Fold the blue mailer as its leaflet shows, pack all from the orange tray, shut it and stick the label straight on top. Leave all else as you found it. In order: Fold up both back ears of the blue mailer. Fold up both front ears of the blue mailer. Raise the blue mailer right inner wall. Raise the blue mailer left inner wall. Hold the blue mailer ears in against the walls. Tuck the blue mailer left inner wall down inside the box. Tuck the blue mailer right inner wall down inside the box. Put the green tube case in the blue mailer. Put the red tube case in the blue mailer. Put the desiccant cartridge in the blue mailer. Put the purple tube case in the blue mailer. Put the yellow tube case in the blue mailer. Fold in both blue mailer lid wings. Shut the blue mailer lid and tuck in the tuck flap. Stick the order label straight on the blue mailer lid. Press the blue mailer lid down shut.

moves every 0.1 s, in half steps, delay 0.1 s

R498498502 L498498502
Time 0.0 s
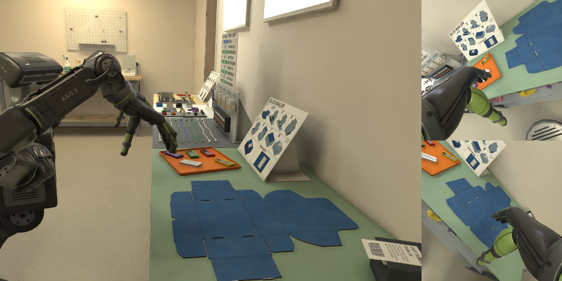C515 R460561453501600501591499542096t515488623i521606624m504606625r487607622l472604602e398548389 L436562528500600500409500458096t515512623i521394624m504394625r487393622l472396602e384525589

R498496502 L498496502
R500488502e500490500 L500488502e502488498
R500476502e502478500 L500476502e502476498
R500464502e502468500 L498466502e502464498
R498456502e500460500 L498458502e502460498
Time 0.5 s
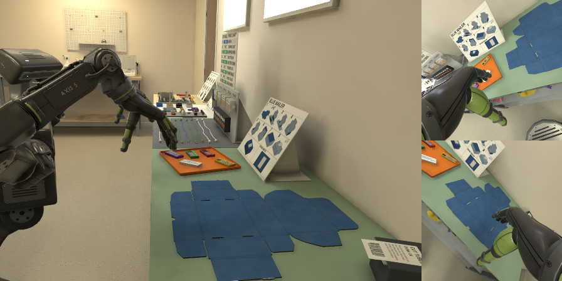C515 R460557453501600501591499542096t515488623i521606624m504606625r487607622l472604602e398544389 L436558528500600500409500458096t515512623i521394624m504394625r487393622l472396602e384521589

R498446502e498452502 L498448502e499456496
R498448502e500454502 L498448502e499456496
R498452502e500458500 L498452502e499456496
R500458502e502462500 L500458502e502458498
R500458502e502462500 L500460502e502458498
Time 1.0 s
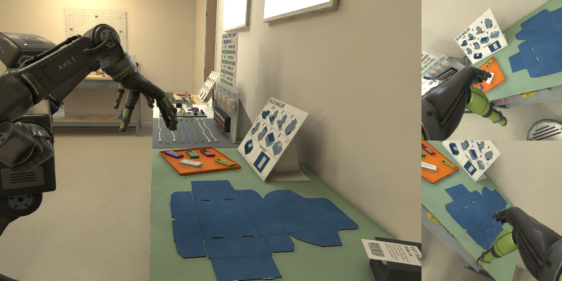C515 R460544453501600501591499542096t515488623i521606624m504606625r487607622l472604602e398531389 L436545528500600500409500458096t515512623i521394624m504394625r487393622l472396602e383509589

R498458502e500460500 L500458502e502460498
R498458502e500462500 L498458502e502460498
R498456502e502462500 L498458502e502460498
R498458502e502462500 L498460502e502460498
R498458502e500460500 L498458502e502458498
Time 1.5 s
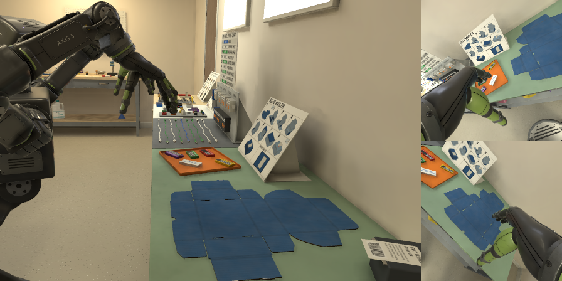C515 R460533453501600501591499542096t515488623i521606624m504606625r487607622l472604602e398520389 L437534528500600500409500458096t515512623i521394624m504394625r487393622l472396602e383498589

R498458502e500460500 L498458500e502458498
R498456502e502460500 L498456500e502458498
R498458502e502462498 L498458502e502458498
R498456502e502462498 L498458502e502458500
R498454502e502460500 L498456502e502456498
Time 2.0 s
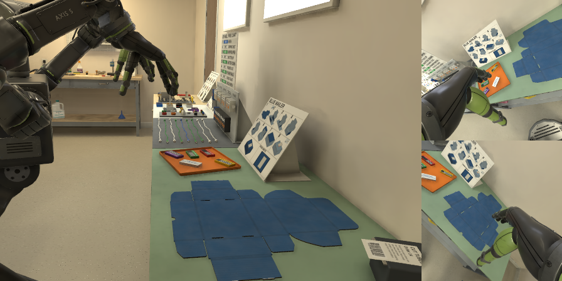C515 R460522454501600501591499542096t515488623i521606624m504606625r487607622l472604602e398509389 L437523528500600500409500458096t515512623i521394624m504394625r487393622l472396602e383487589

R498454502e500460500 L497456503e500456498
R496458501e500462498 L497458503e500458498
R496464501e501466496 L496464501e504460499
R498474502e505476495 L498474500e504466501
R498486502 L498486500
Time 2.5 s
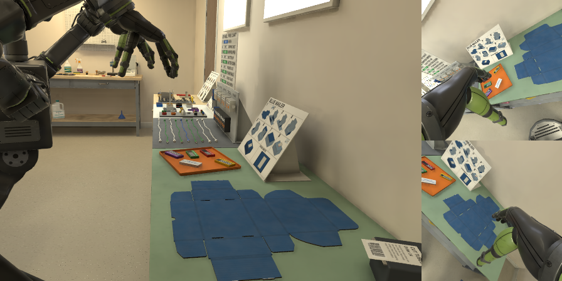C515 R460512454501600501591499542096t515488623i521606624m504606625r487607622l472604602e398499389 L437513528500600500409500458096t515512623i521394624m504394625r487393622l472396602e384476589

hold
hold
hold
hold
hold
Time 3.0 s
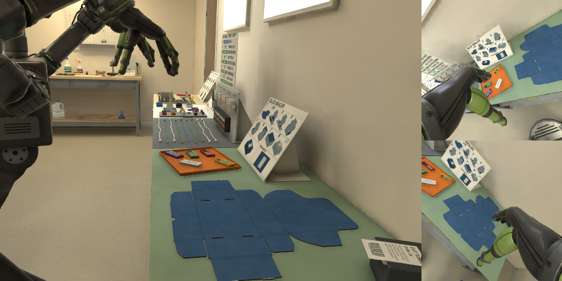C515 R460512454501600501591499542096t515488623i521606624m504606625r487607622l472604602e398499389 L437513528500600500409500458096t515512623i521394624m504394625r487393622l472396602e383476589

L498498502m500502500
Li498500500m500519499r500511501l500502501
Li496500500m500544485r500542494l502524507
Li495500500m501554462r502563467l506554496
Lm502540457r503550448l507560468
Li498500500m502517470l505537455
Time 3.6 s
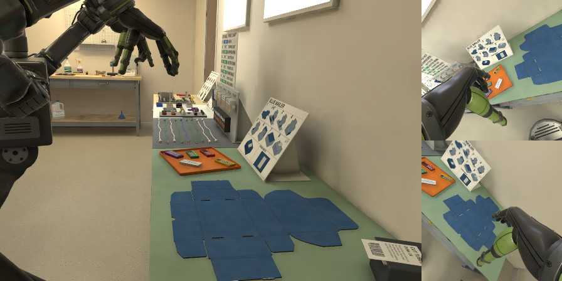C515 R460512454501600501591499542096t515488623i521606624m504606625r487607622l472604602e398499389 L437513528500600500409500458073t515512623i516396624m505452590r489458590l477451597e384476589

Lm501504488l501510465
Lm500501494l500500486
Lm500500495r500499495l500499494
Rm500498500
Ri498500500m500481499r500489501l500498501 Lr500500498
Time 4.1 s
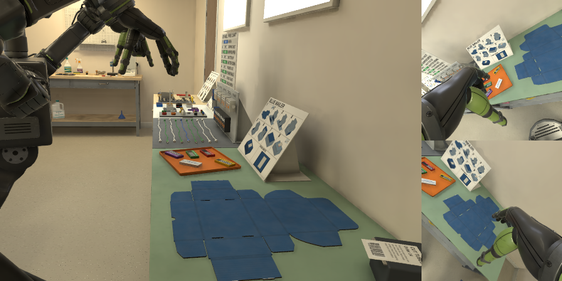C515 R460512454501600501591499542096t515488623i521606624m504606625r487607622l472604602e398499389 L437513528500600500409500458072t515512623i515394624m506457574r490460567l478461560e384476589

Ri496500500m500456485r500458494l502476507 Lr500500499
Ri495500500m502446462r502437467l506446496
Rm502460457r503450448l507440468
Ri498500500m502483470l505463455
Rl501490465
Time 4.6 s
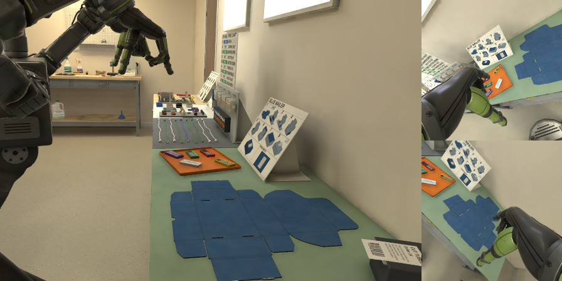C515 R460512454501600501591499542071t515488623i516604624m506544581r490539574l479538576e398499389 L437513528500600500409500458072t515512623i515394624m506456574r490460566l479461560e384476589

Rm500499494l500500486
Rm500500495r500501495l500501494
L496500501498500500500
L494506501495498503500
L492516502485492507500e500506510
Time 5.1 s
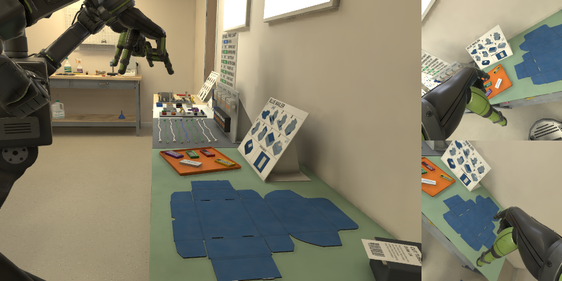C515 R460512454501600501591499542072t515488623i515606624m506543574r490540566l479539560e398499389 L436514528498600497410497456072t515512623i515394624m506456574r490460566l479461560e384476590

L490526502474486514500e498508519
L488536501466480520500e500516529
L484544500457474526500e500522537
L477548497448466532500e496528544
L472546494440456541500e493534549
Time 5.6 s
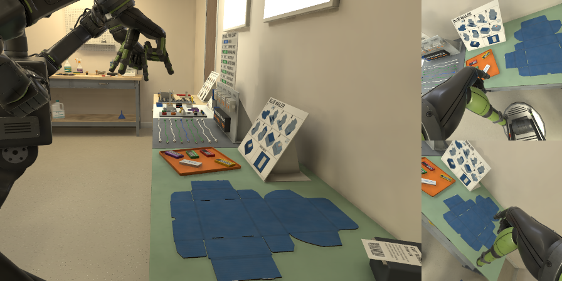C515 R460512454501600501591499542072t515488623i515606624m506543574r490540566l479539560e398499388 L432524526484591463424464446072t515512623i515394624m506456574r490460566l479461560e383481598

L469542491435446550500e492540553
L471534490431436559500e488544556
L477526491431426567500e482546557
L485516495431420575500e478552558
L494508501431414585500e475558559
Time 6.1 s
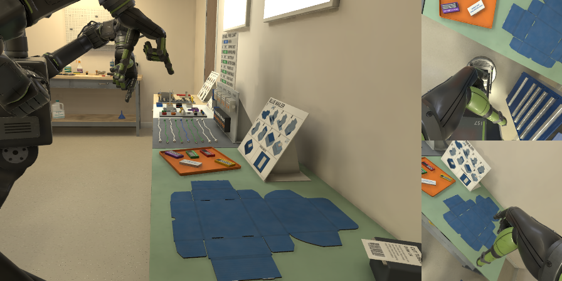C515 R460512454501600501591499542072t515488623i515606624m506543574r490540566l479539560e398499389 L427531521491539408495408461072t515512623i515394624m506456574r490460566l479461560e378493613

L507504513433410593500e468560559
L520504526437410601500e465558553
L529508538438412606500e462558548
L536518549441418610500e459558544
L538528559443424609500e456554539
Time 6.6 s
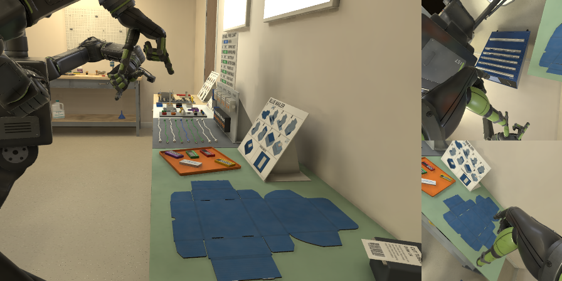C515 R460512454501600501591499542072t515488623i515606624m506543574r490540566l479539560e398499388 L437534531561506421573458553072t515512623i515394624m506456574r490460566l479461560e368508627

L536538566444428607500e454548533
L530548569447436602500
L523554566452444595500
L514556562458450584500
L508552554463458570500
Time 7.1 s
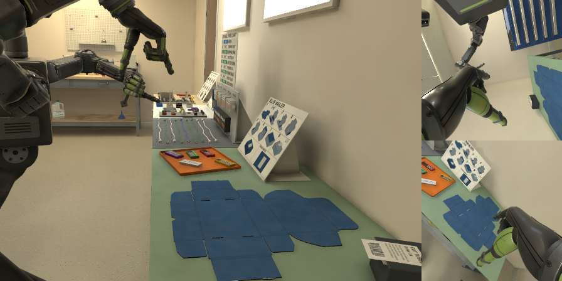C515 R460512454501600501591499542072t515488623i515606624m506543574r490540566l479539560e398499388 L445549550577542452530543585072t515512623i515394624m506456574r490460566l479461560e357519634

L502544545468466557500
L499536533475474545500
L497524521484484530500
L496512511491492514500
hold
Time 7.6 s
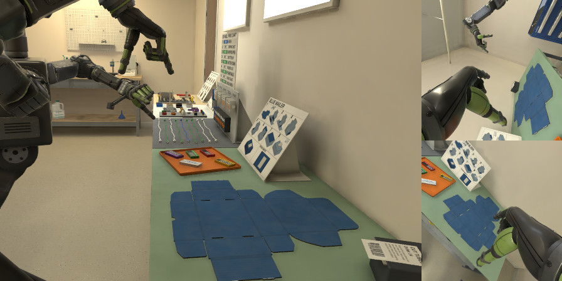C515 R460512454501600501591499542072t515488623i515606624m506543574r490540566l479539560e398499388 L445557557570556456499562578072t515512623i515394624m506456574r490460566l479461560e351524636

hold
hold
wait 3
L496496501
hold
hold
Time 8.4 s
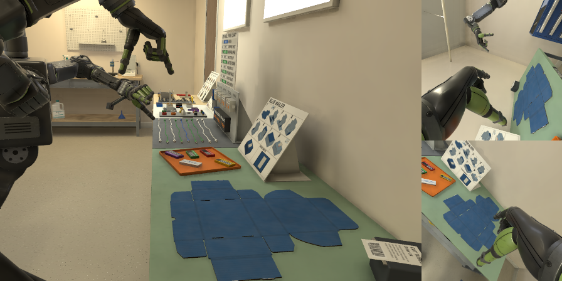C515 R460512454501600501591499542072t515488623i515606624m506543574r490540566l479539560e398499388 L444557557571556456500562578072t515512623i515394624m506456574r490460566l479461560e351524636

hold
L500496502500498500500e500492500
L510496510502492500500e500492500
L527494520502484500500e502498500
L543494533504476499500e504504499
L556494547506468501500e508506498
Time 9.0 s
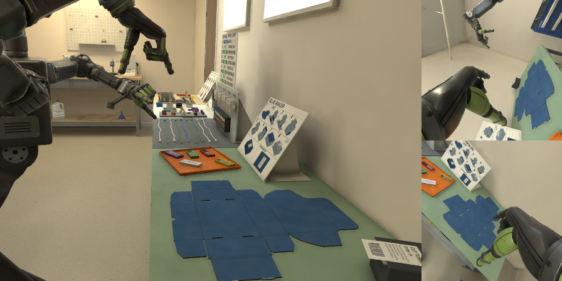C515 R460512454501600501591499542072t515488623i515606624m506543574r490540566l479539560e398499389 L449557560574556463493561579072t515512623i515394624m506456574r490460566l479461560e352523636

L561498560507460505500e508506498
L559508571510456510500e508508498
L552518576514458517500
L539526579516460525500e508514498
L524534577516466533500e504518501
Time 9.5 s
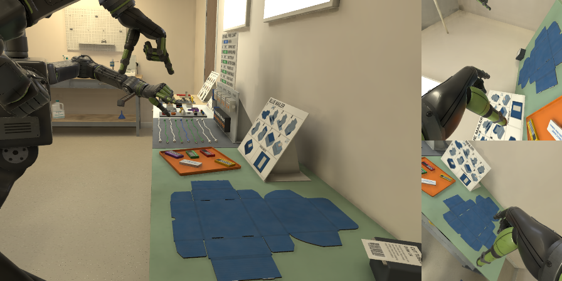C515 R460512454501600501591499542072t515488623i515606624m506543574r490540566l479539560e398499389 L465560581573568500455548575072t515512623i515394624m506456574r490460566l479461560e354525636

L503540565515476540500e510520498
L484542547514486544500e508514498
L465546528511498549500e508516498
L453532511505510548500e508512498
L446522498500518545500e507506496
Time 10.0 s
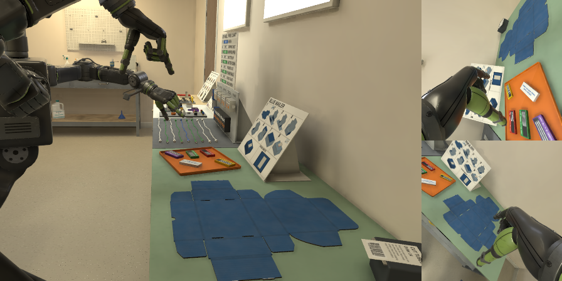C515 R460512454501600501591499542072t515488623i515606624m506543574r490540566l479539560e398499388 L459572592540591514436517575072t515512623i515394624m506456574r490460566l479461560e356529635

L442512489497524540500e508508498
L442504480493530532500
L448496479492530527500
L457490481490526521500
L466490485491520514500
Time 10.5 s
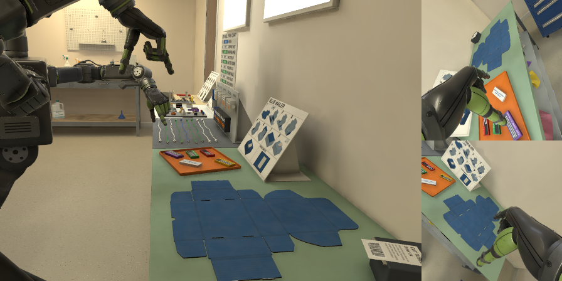C515 R460512454501600501591499542072t515488623i515606624m506543574r490540566l479539560e398499388 L444574587514599501453506588072t515512623i515394624m506456574r490460566l479461560e357531635

L477492491494514508500
L489494496
hold
L498498500
hold
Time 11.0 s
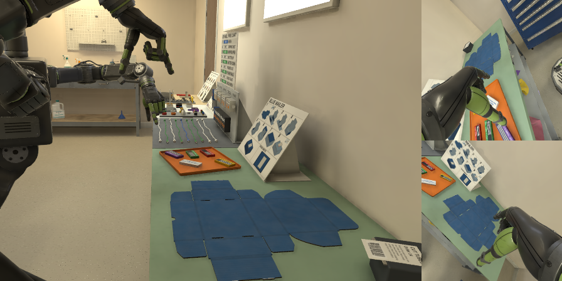C515 R460512454501600501591499542072t515488623i515606624m506543574r490540566l479539560e398499388 L441573585511599497459507591072t515512623i515394624m506456574r490460566l479461560e358531635

hold
R498498500
R500502498500498500500
R503508497502496502500e503512497
R509514496507492503500e507520494
R513522495509488504500e512532491
R518530496509484504500e518540490
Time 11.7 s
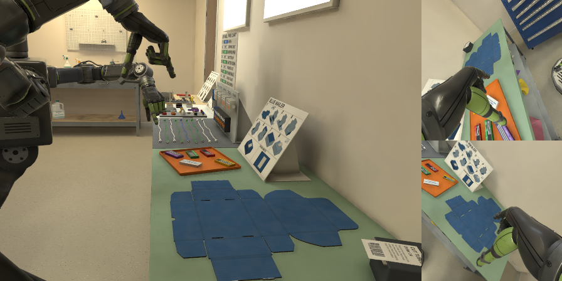C515 R463516453498600505587499549072t515488623i515606624m506543574r490540566l479539560e400504387 L441573585511599497458507591072t515512623i515394624m506456574r490460566l479461560e358531635

R520538499512480506500e523548491
R524544505512478506500e529552493
R526552515513474503500e534554498
R526558525513470503500e539560501
R527562537513464501500e549562509
